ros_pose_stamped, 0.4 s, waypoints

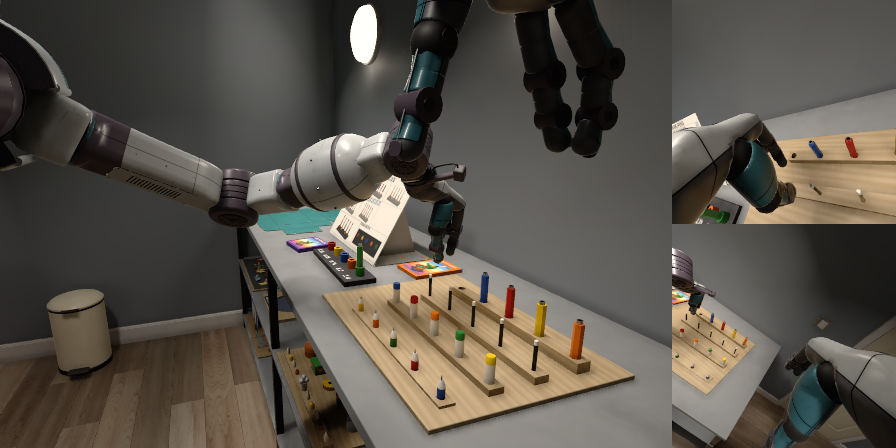R 546 -408 405, 0 0 -100, 100 0 0, 119, tips 21 -14 152, 30 130 154, 6 130 155. L 846 55 149, 3 2 -100, -87 -48 -4, 15, tips 21 -33 153, 23 -83 155, 9 -54 93. Base. Camera 323 -657 415, 36 90 -23, 93 -37 -2
right_pose: {position: {x: 0.5457, y: -0.4079, z: 0.4055}, orientation: {x: 0.708, y: 0.706, z: -0.001, w: 0.001}}
right_gripper: {position: 0.1190}
right_thumb: {thumb_x: 0.0213, thumb_y: -0.0135, thumb_z: 0.1519}
right_index: {index_x: 0.0300, index_y: 0.1296, index_z: 0.1536}
right_middle: {middle_x: 0.0057, middle_y: 0.1303, middle_z: 0.1545}
left_pose: {position: {x: 0.8464, y: 0.0554, z: 0.1495}, orientation: {x: -0.861, y: 0.508, z: -0.008, w: 0.019}}
left_gripper: {position: 0.0155}
left_thumb: {thumb_x: 0.0212, thumb_y: -0.0327, thumb_z: 0.1531}
left_index: {index_x: 0.0231, index_y: -0.0832, index_z: 0.1550}
left_middle: {middle_x: 0.0089, middle_y: -0.0540, middle_z: 0.0930}
base: {forward: 0.0000, left: 0.0000, turn_left: 0.000}

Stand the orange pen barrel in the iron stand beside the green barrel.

right_pose: {position: {x: 0.5458, y: -0.4080, z: 0.4057}, orientation: {x: 0.708, y: 0.707, z: 0.001, w: 0.000}}
left_pose: {position: {x: 0.8903, y: -0.0949, z: 0.1480}, orientation: {x: -0.854, y: 0.520, z: -0.008, w: 0.014}}
left_gripper: {position: 0.0149}
left_thumb: {thumb_x: 0.0211, thumb_y: -0.0328, thumb_z: 0.1531}
left_index: {index_x: 0.0231, index_y: -0.0831, index_z: 0.1550}
left_middle: {middle_x: 0.0089, middle_y: -0.0541, middle_z: 0.0931}
base: {forward: 0.0001, left: 0.0002, turn_left: 0.000}
